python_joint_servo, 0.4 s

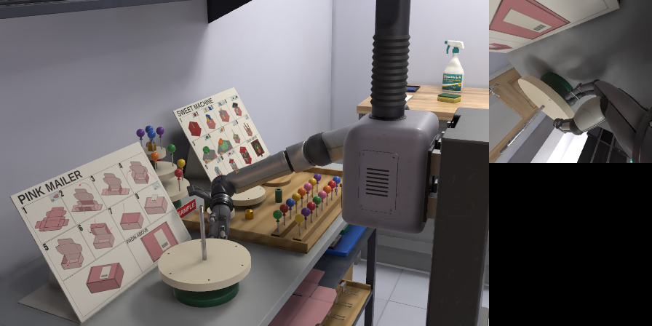R joints 62 38 95 61 148 81 -109, 472 -34 78, -38 88 29, -12 26 -96, 40, tips 12 13 104, 20 66 105, 6 66 105, -8 34 55. Torso joints 831. Base. Camera -163 1025 676, 43 -84 -32, -90 -44 -3
arm.servo_j([1.085, 0.660, 1.653, 1.070, 2.576, 1.418, -1.905])
arm.gripper.move(0.040)
arm.move_thumb(0.012, 0.013, 0.104)
arm.move_index(0.020, 0.066, 0.105)
arm.move_middle(0.006, 0.066, 0.105)
arm.move_ring(-0.008, 0.034, 0.055)
torso.move(0.831)
base.move(0.000, 0.000, 0.000)

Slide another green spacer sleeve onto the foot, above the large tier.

arm.servo_j([1.306, 0.897, 1.580, 1.420, 2.336, 1.204, -1.613])
arm.gripper.move(0.041)
